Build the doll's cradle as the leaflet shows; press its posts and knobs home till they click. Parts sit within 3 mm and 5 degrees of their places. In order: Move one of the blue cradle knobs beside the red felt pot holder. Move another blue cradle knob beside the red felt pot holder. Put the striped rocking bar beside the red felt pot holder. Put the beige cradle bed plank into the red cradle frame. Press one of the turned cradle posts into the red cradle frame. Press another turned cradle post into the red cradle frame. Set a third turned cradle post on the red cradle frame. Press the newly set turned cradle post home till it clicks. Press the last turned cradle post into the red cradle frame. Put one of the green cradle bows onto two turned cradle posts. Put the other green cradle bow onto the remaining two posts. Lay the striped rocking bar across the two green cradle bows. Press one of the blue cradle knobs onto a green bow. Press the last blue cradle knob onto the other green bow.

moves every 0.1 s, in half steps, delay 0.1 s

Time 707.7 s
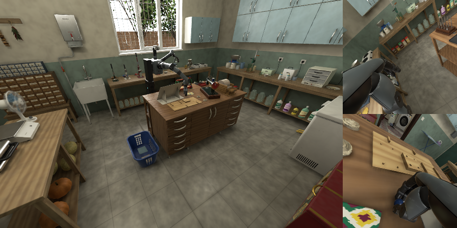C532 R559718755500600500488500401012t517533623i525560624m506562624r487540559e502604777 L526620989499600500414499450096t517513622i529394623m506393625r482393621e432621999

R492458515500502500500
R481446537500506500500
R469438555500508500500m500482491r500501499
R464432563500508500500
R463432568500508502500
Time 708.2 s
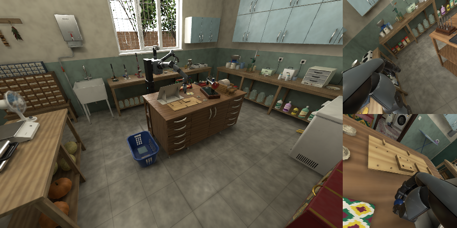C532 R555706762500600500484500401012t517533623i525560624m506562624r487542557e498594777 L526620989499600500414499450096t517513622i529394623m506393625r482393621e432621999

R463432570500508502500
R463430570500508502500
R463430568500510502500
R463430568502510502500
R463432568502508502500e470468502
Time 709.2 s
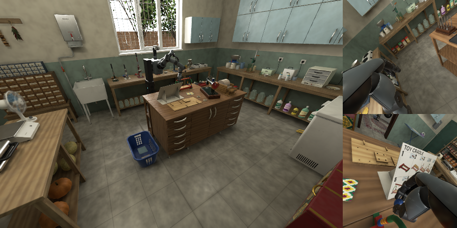C532 R535669798500600500469500405012t517533623i525560624m506561624r487542557e484571779 L526620989499600500414499450096t517513622i529394623m506393625r482393621e432621999

R466434563500510502500
R469454557502508502500
R476486546502506502500
R484512530
R494524515500502500500
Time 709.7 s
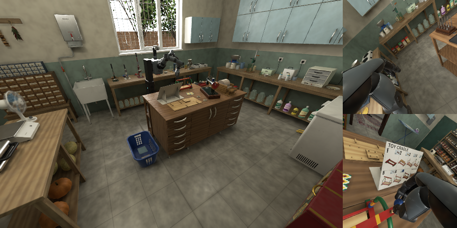C532 R526656812500600500463500407012t517533623i525560624m506561624r487542557e482570780 L526620989499600500414499450096t517513622i529394623m506393625r482393621e432621999

R501522504
R500512500
hold
hold
R500498500
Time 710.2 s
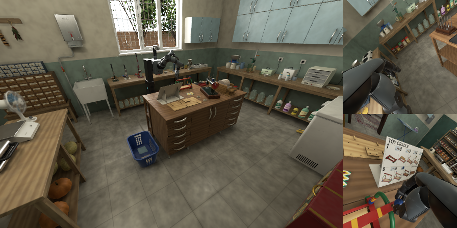C532 R525660815500600500462500408012t517533623i525560624m506561624r487542557e485572779 L526620989499600500414499450096t517513622i529394623m506393625r482393621e432621999

R502500500
R504504497
R504506497
R502506498
R500508500
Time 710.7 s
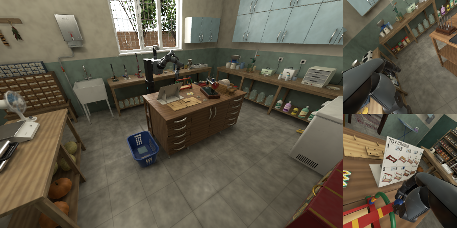C532 R526661815500600501462500408012t517533623i525560624m506561624r487542557e486573779 L526620989499600500414499450096t517513622i529394623m506393625r482393621e432621999

R498508500
R500510500
R500510500
R500510500
R500510500
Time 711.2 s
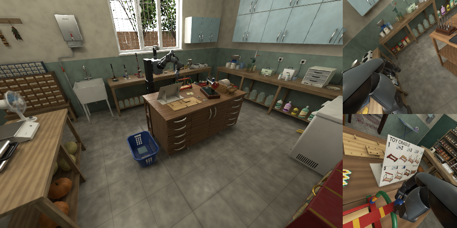C532 R526663815500600500462500408012t517533623i525560624m506561624r487542557e487574779 L526620989499600500414499450096t517513622i529394623m506393625r482393621e432621999

R500508500
R500508500
R500510500
R500514500
R502516500
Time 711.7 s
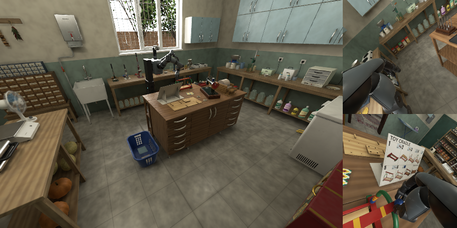C532 R525665815500600500462500408012t517533623i525560624m506561624r487542557e488575779 L526620989500600500414499450096t517513622i529394623m506393625r482393621e432621999

R502518500502500502500
R502520500
R502502500500500500500t504532485m500483492r500501499
hold
hold
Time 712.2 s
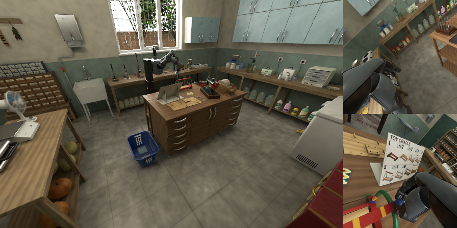C532 R525665815500600500462500408012t517532623i525560624m506561624r486542557e488575779 L525620989500600500414499450096t517513622i529394623m506393625r482393621e432621999

hold
hold
hold
R502500500
hold
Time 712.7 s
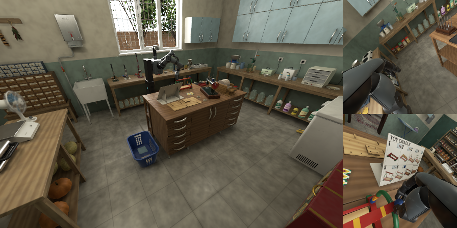C532 R525665815499600500462500408012t517532623i525560624m506561624r486543556e488575779 L526620989499600500414499450096t517513622i529394623m506393625r482393621e432621999

hold
hold
R500500500
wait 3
Rt504528488i499486495m500485493
Rt501512496i500494498m500494497
Rt500499500i500501500m500501500
Rt500499500
Rt500499500i500502500m500501500
Rt500499500i500502500m500502500
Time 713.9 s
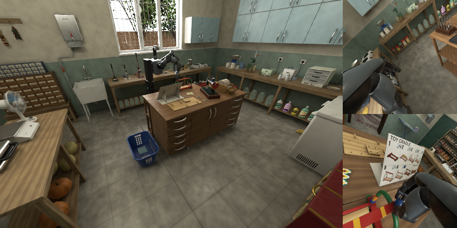C532 R526665815500600500462500408016t517530623i525562624m506563624r486543556e488575779 L526620989499600500414499450096t517513622i529394623m506393625r482393621e432621999

Rt500496500i500504500m500504500r500500501
Rt500489500i501511500m500511500r500499505
Rt500485500i501515500m500515500
Rt500488500i501513500r500499505
Rr500499505
Rr500499505
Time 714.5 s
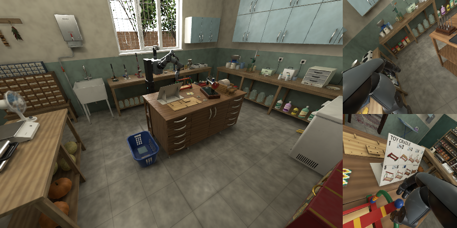C532 R526665815500600500462500408045t517516623i526577624m506578624r487542561e488575779 L526620989499600500414499450096t517513622i529394623m506393625r482393621e432621999

Rr500499504
hold
hold
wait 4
R500486500
R498470500
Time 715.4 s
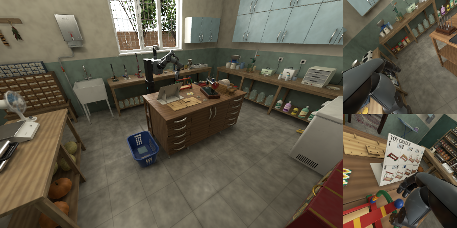C532 R526665815500600500462500408050t516513623i527580624m506580624r487541567e488575779 L526620989499600500414499450096t517513622i529394623m506393625r482393621e432621999

R484452504
R467442510
R446442519
R431446525
R433456525500500502500
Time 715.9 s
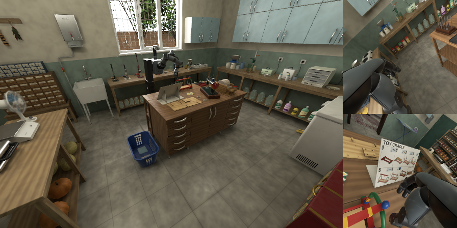C532 R519652817500600500462500408050t516513623i527580624m506580624r487541567e478567780 L526620989499600500414499450096t517513622i529394623m506393625r482393621e432621999

R442464522
R458472518
R469480512
R483490506
hold
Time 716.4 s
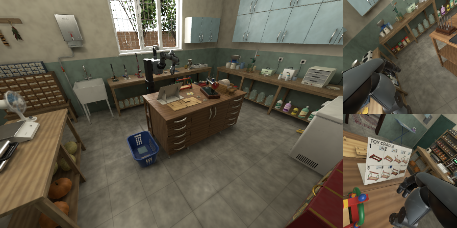C532 R505643822500600500462500408050t516513623i527580624m506580624r487541567e467562781 L526620989499600500414499450096t517513622i529394623m506393625r482393621e432621999

hold
hold
hold
hold
hold
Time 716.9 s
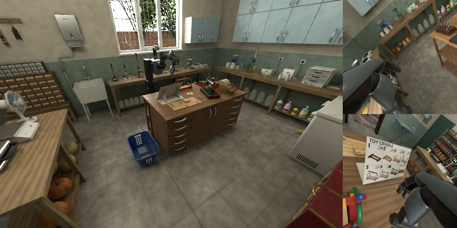C532 R504643822499600501462500408050t516513623i527580624m506580624r487541567e466562781 L526620989499600500414499450096t517513622i529394623m506393625r482393621e432621999

hold
hold
hold
hold
hold
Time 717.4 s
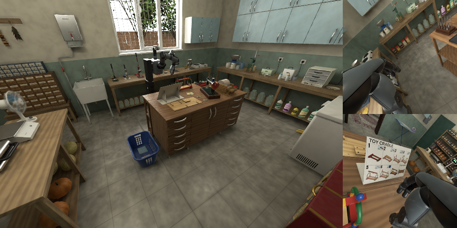C532 R504643822499600501462500408050t516513623i527580624m506580624r487541567e466562781 L526620989499600500414499450096t517513622i529394623m506393625r482393621e432621999

done
